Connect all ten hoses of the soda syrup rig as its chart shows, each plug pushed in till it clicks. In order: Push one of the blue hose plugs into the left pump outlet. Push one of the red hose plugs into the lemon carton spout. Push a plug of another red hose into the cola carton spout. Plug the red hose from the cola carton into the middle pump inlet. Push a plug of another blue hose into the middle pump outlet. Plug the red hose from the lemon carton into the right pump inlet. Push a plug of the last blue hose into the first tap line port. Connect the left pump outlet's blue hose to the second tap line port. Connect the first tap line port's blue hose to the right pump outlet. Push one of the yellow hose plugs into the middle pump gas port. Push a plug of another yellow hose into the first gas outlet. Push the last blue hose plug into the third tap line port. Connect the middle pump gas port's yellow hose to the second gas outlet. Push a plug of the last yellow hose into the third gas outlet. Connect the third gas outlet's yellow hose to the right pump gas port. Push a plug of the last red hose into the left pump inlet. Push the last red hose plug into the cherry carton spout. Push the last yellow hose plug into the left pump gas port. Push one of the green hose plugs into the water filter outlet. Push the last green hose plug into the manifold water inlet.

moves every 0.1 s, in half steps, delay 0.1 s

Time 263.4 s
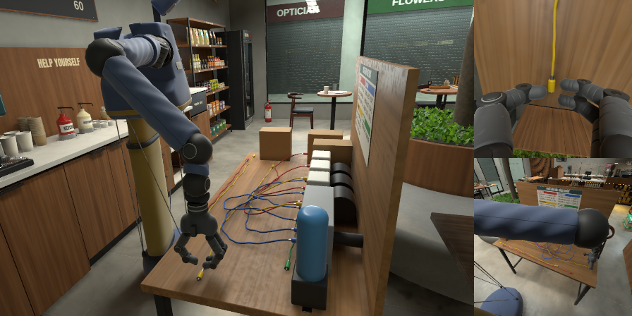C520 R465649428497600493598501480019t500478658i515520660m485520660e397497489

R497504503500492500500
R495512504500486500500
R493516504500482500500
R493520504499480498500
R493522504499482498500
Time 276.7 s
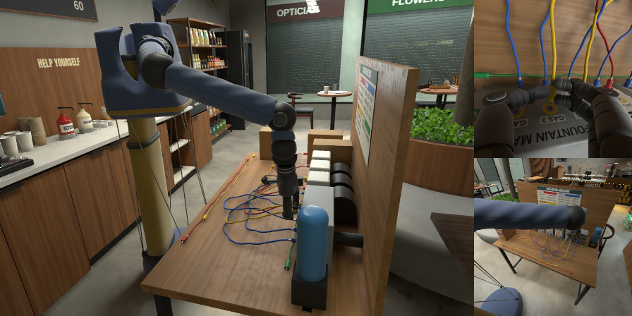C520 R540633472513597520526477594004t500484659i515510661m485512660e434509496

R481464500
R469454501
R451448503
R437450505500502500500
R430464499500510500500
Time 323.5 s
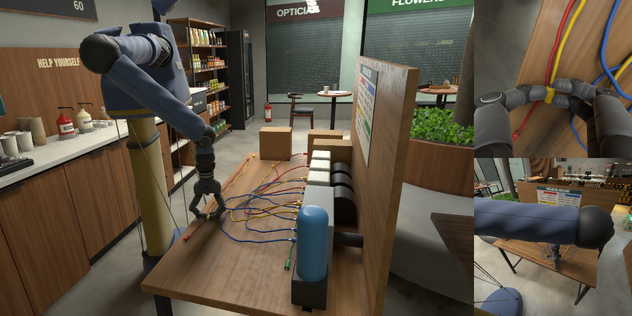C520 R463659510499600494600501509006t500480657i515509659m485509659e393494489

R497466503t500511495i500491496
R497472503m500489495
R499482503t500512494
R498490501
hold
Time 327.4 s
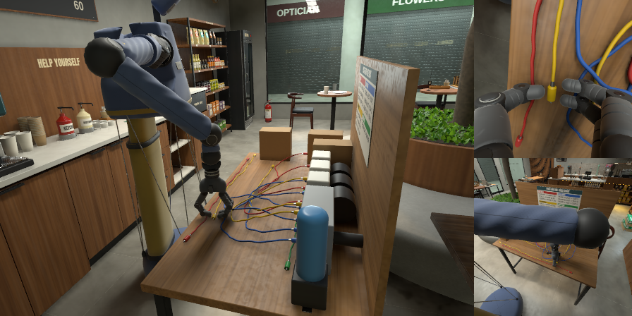C520 R468659512499600493600500491026t500475658i515524660m485523660e396497489

R498466501t500501500i500499500m500499499
R496454501t500504498i500496498m500496498
R494446502501498502500t500500501i500498501m500499501
R495446506501494502500t500502500i500498500m500498500
R495454506501492502500t500499501i500499501m500500501
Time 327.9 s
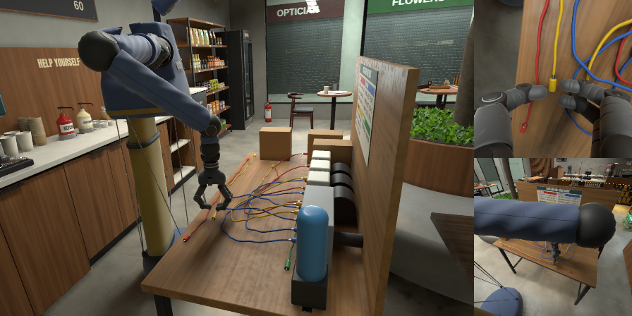C520 R467649512499600493600501492019t500479658i515521659m485520659e392492488

R496468508500492500500t500503499i500498499m500497499
R495482506500492500500t500499501i500500501m500500501
R495496506501492502500
R495516506i500501501
R499528503500498500500m500501500
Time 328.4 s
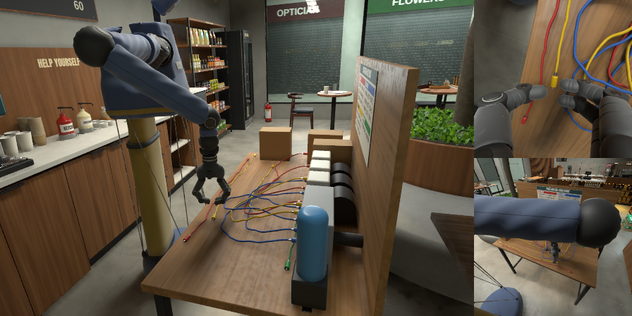C520 R467644513498600493600502500019t500479658i515520660m485519660e389488489

R498526501
R497518503
hold
hold
hold
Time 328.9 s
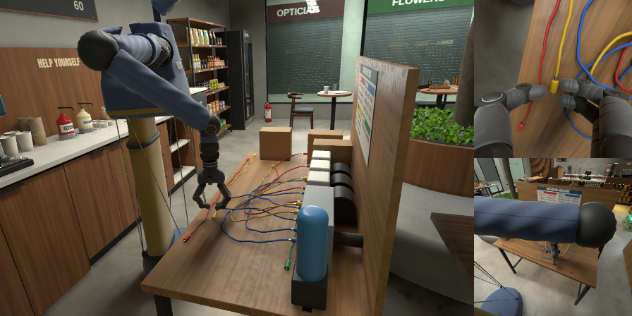C520 R466650513499600493600501500020t500478659i515520660m485520660e392491488

R499504503500498500500
R501514502500494500500
R501530502500490500500
R501538502499488498500
R501538504
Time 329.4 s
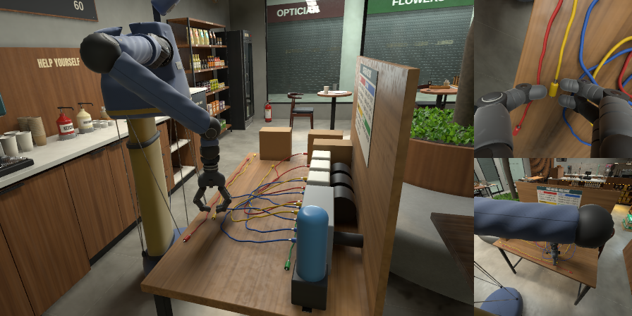C520 R467654513499600493600502505020t500478659i515520660m485520660e393493489

R499528504500496500500
R499520503
R498514501
R499510503499500498500
Rt500501500
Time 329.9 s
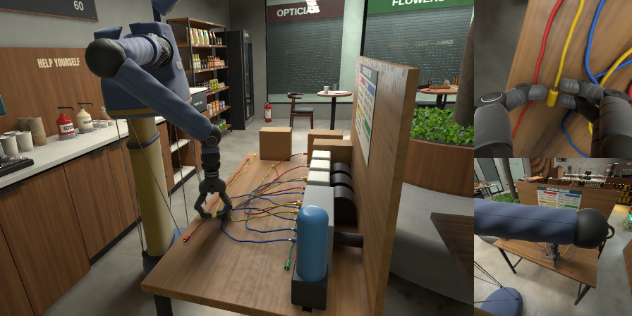C520 R467660513499600493600502508020t500478658i515520659m485520660e396497489

hold
hold
R498504501i500500502
R497502499t500502501i500501503
R497504499
R497508499
Ri500501503
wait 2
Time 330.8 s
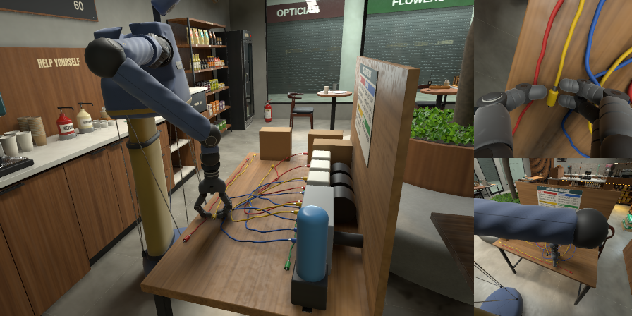C520 R467660513499600494600501508019t500478658i515520659m485520660e396497489

Rt500500501i500496501m500495500
Rt500500501
Rt500499500i500496501m500495500
R498508501i500496501m500495500
Rm500495500
Rt500500501i500497502m500495500
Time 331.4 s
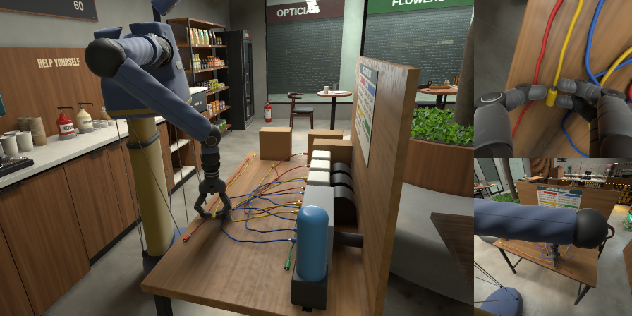C520 R467660513499600494600501507015t500478658i515515659m485515660e396497489

Rt500501501i500497502m500495500
Ri500497502m500495500
Ri500497502m500499500
Ri500497502m500501500
Ri500496501
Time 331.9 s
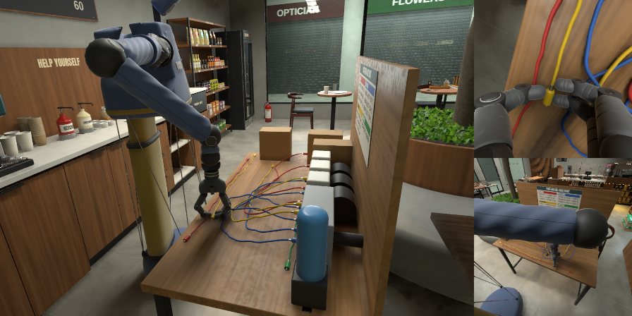C520 R467660513499600494600501507011t500477658i515512659m485509660e396497489

hold
Ri500496501
hold
Ri500496501
Rt500505500i500500501m500498499
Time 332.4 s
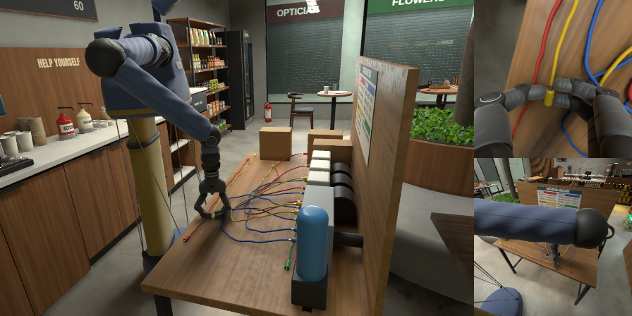C520 R467660513499600494600501507010t500477658i515509659m485511660e396497489

Rt500509497i500497498m500494497
Rt500513495i500494497m500491495
R498506501t500513495i500492497m500491495
R498500501
R498492501m500491495
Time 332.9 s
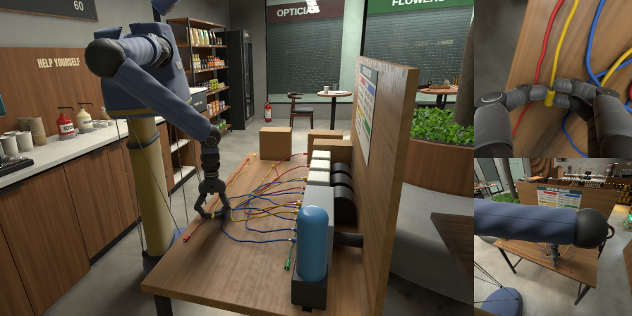C520 R467660513499600494600501508007t500480658i515509658m485510660e396497489

R498480501m500490495
R499470503t500512495i500491496
R499462503
R499466503
R497476503
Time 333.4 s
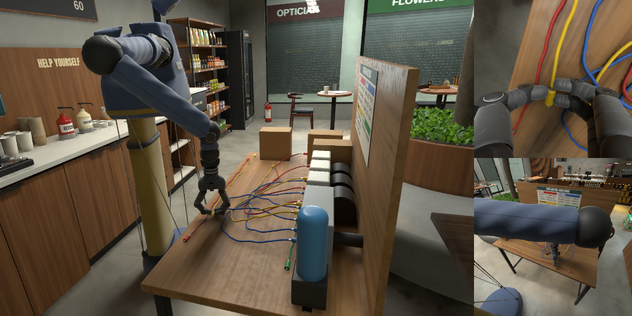C520 R467655513500600493600501508007t500481658i515510660m485511661e394494489

R497488503
R498494501
hold
hold
hold
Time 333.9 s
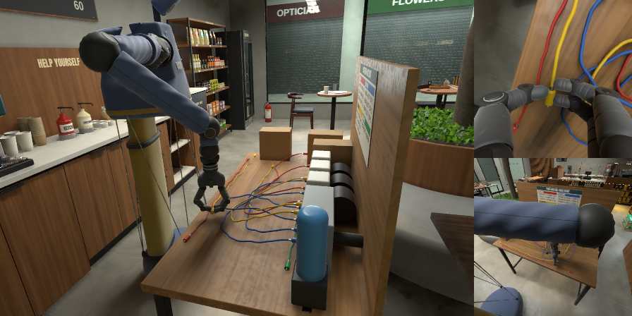C520 R467653513500600493600501508007t500481659i515510661m485511661e393492489

R499490503
R499482503
R499468503
R499460503
R499462503e485490498
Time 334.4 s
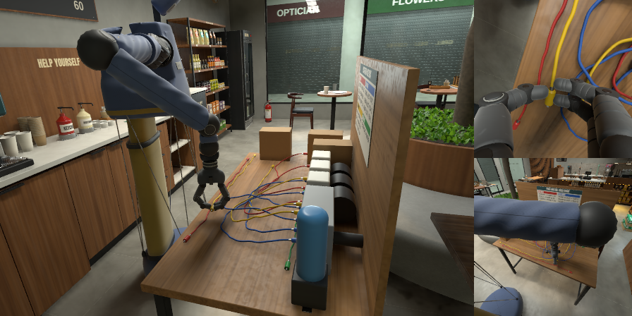C520 R467648513500600493600501508007t500481659i515510661m485511661e392491488

R499478504500502500500e491500499
R504502505500506500500
R502524506501506502500
R502542506501506502500
R501550504500504500500
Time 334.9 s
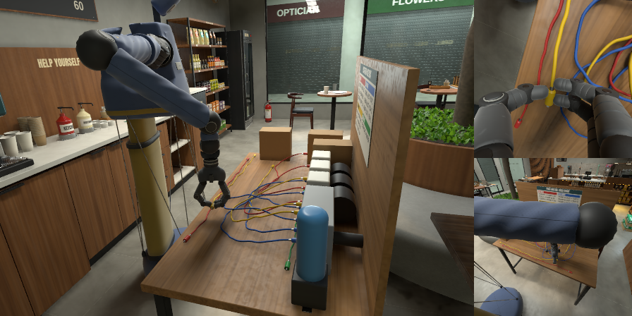C520 R468648513499600493600501504007t500481659i515510661m485511661e391491489

R499546504
R497536503
R499524503
R499516503
R499506503
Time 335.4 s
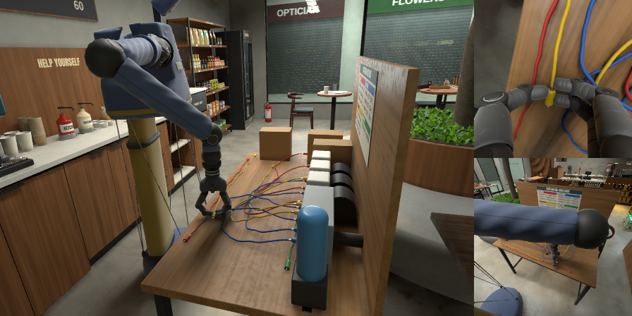C520 R468659513499600493600501503007t500481659i515510661m485511661e396497489

hold
hold
Rm500489494
Rt500508496i500496497m500494496
Rt500500499i500506499m500505498
Rt500495500i500513500m500512499
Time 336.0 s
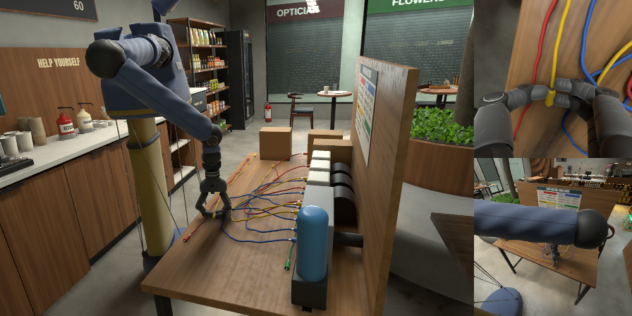C520 R468660514499600493600501503007t500481658i515510660m485511661e396498489

R499498503t500494500i500513500m500512499
Rt500494500i500512500m500510500
Rt500497500i500509500m500504500
hold
Ri500504501m500499500
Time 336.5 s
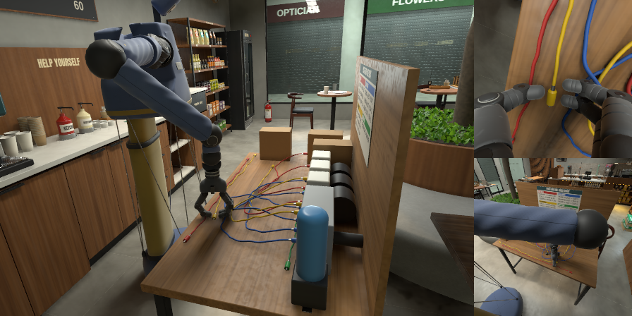C520 R468660514499600493600501503027t500475658i515525659m485524660e396498489

hold
Rt500501501i500501502
Ri500500502
Ri500499502
Rt500504500i500498501m500497501
R499494503i500495500
R499486503t500502500i500495500m500497500
R499468503t500500499i500499499m500499499
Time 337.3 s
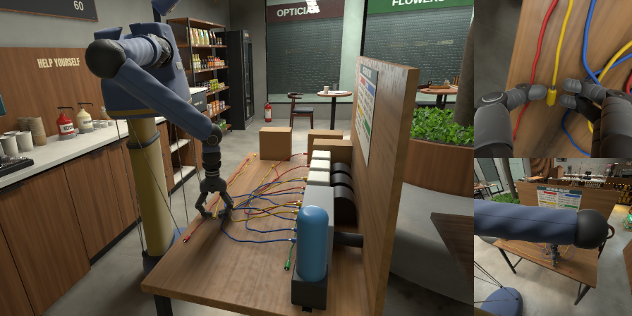C520 R468659514499600494600501503022t500478659i515523660m485521660e396498489

R496454501t500504497i500497498m500496498
R496444501t500500499i500498499m500499499
R497444503498498501500t500503499i500496499m500496499
R496452501498496501500t500505498i500494498m500495498
R496466501500496500500t500499501i500500501m500502501
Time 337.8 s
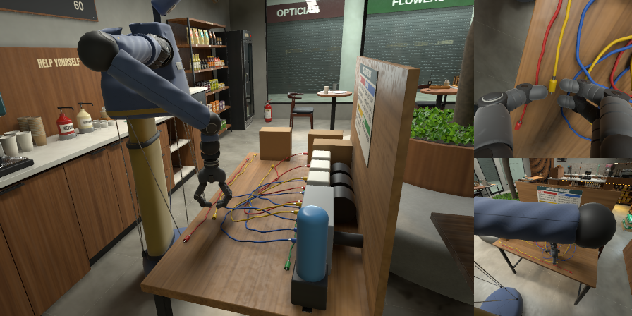C520 R468647514499600493600501504016t500480657i515519659m485518659e392492488

R494482502500496500500t500497502
R494494502500496500500m500504502
R497512503500496500500
R497526503
R499526503
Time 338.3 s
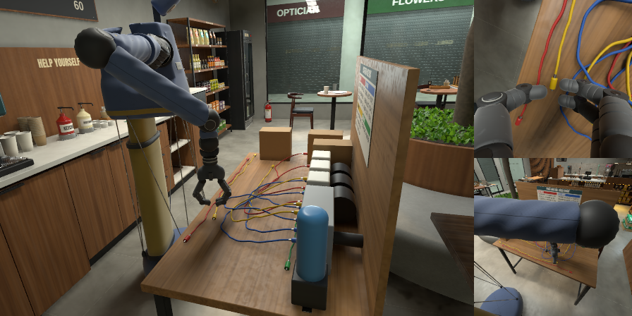C520 R467646514500600493600501508019t500479659i515520660m485520660e390489489

R498518501
hold
R497500503
hold
hold
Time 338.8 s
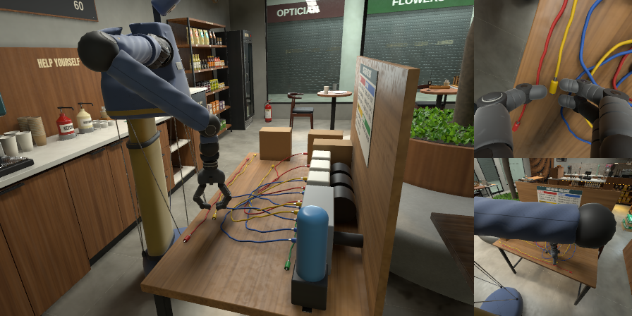C520 R467650514500600493600501508019t500479659i515520660m485520660e392492488

R499504503500498500500
R500512500500496500500
R500524500500494500500
R500532500500492500500
R499532503
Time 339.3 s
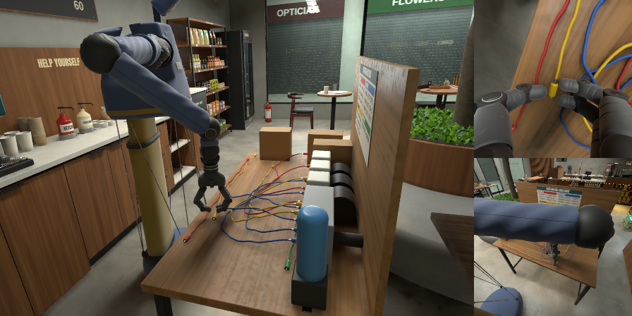C520 R467654513499600493599501511019t500479659i515520660m485520660e393494489

R499526503
R499518503
R499514503
hold
hold
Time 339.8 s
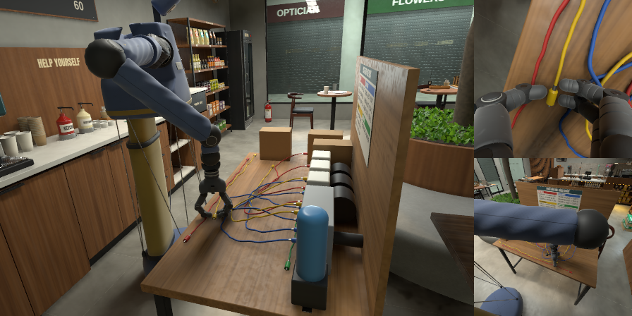C520 R467660513500600493599501512019t500478658i515519659m485520660e396497489

Rt500506500i500497501m500496500
Rm500495500
Rt500503500i500496501m500495500
Rt500499500i500496501m500495500
R499504503i500496501m500495500
